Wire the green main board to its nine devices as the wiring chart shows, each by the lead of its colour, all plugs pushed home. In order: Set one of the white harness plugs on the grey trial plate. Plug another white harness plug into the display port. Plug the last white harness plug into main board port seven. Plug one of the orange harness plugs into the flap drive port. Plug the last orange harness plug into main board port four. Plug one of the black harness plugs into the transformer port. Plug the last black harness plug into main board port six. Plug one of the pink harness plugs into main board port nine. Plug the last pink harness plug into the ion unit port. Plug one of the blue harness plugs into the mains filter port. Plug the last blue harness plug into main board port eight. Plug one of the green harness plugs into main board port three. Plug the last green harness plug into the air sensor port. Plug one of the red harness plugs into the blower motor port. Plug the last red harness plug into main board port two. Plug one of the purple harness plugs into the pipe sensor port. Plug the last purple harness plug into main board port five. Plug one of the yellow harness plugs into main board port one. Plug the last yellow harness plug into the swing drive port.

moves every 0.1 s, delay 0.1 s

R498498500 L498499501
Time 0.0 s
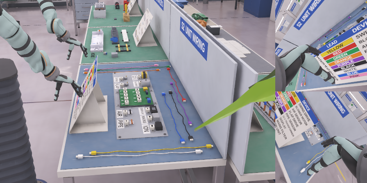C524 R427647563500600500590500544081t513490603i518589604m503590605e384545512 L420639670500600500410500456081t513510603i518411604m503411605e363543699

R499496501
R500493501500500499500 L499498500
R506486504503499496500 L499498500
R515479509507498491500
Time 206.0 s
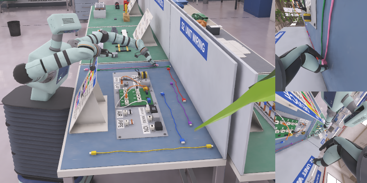C524 R470627640585531542455504589020t513517604i513562605m506537563e376629585 L534712833569572509487500599008t512475605i513446606m505464562e437655834

Lt502486495i503515494m500500497
hold
L499499500t501486496i502515495m500500497
hold
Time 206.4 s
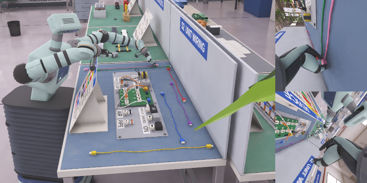C524 R470627640585531542455504589020t513517604i513562605m506537563e376629585 L534712833569572509487501599006t512474604i513447605m505464559e437655834

Lm500500497
Lt501491498i502511497
L499492497500501500500t501489497i502513496m500500497
L499479491498501500500t502487496i503514495e501488499
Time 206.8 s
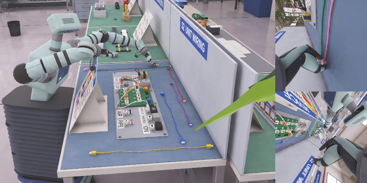C524 R470627640585531542455504589020t513517604i513562605m506537563e376629585 L534712833569572509487501599006t512474604i513447605m505464556e437655834

L498467480495503502500t501490497i501510497m500500498
L496461465492506503500t501493498i501507498m500499499
L495463453490508504500t501492498
L495467447489509504500t501490498i501508498
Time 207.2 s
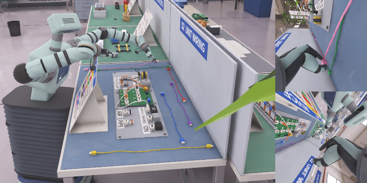C524 R470626640585531542455504589020t513517604i513562605m506537563e376629585 L533700824568574500492507599007t512475604i513447605m505463554e435648834

L494471445490510504500t501489497i501510497m500499499
L493474443491511504500t502488497i502512497
L491477442492511504500t501487496i502513496
L490478441494512504500t502486495i503515495
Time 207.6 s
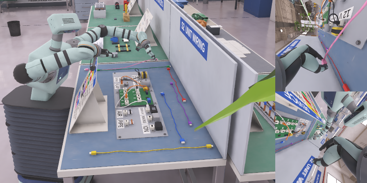C524 R470627640585531542455504589020t513517604i513562605m506537563e376629585 L531688800562576480505521598007t512475605i513447605m505462553e436644833

L489479441496512503500i502514495
L488481441498512503500t502486496e516494487
L487482441500511502500t501487497i501513496e518492485
L486483441502511502500t501491498i501508497e517492483
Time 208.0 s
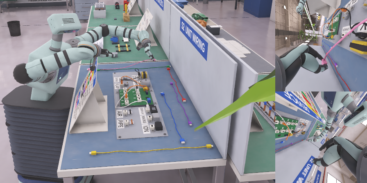C524 R470627640585531542455504589020t513517604i513562605m506537563e376629585 L527680774553578466520527594007t512474604i513447605m505462553e441642829

L484485441504510502500t501493498i501506498e519492481
L483485440505509501500m500500501e519490478
Re502498501 L482486440506507501500e519486473
L481487440508505502500
